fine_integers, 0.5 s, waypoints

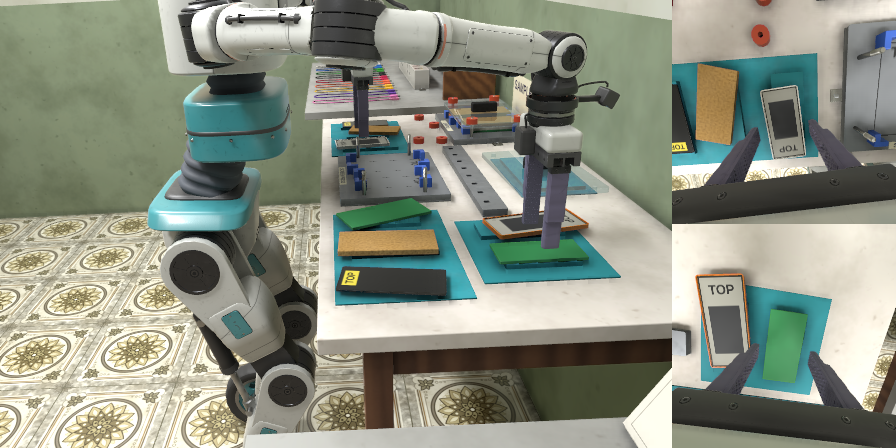R 545 -386 52, 0 0 -100, 2 -100 0, 81. L 298 276 52, 0 0 -100, 9 -100 0, 80. Base. Camera 247 -1225 437, -2 92 -40, 100 0 -5
54546,-38648,5181,31378,294,9,8073,29826,27559,5205,31383,1353,-22,8036,0,0,0

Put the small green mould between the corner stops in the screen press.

54597,-38660,2133,31376,315,16,8073,29833,27559,5207,31383,1352,-22,8036,10,-5,3
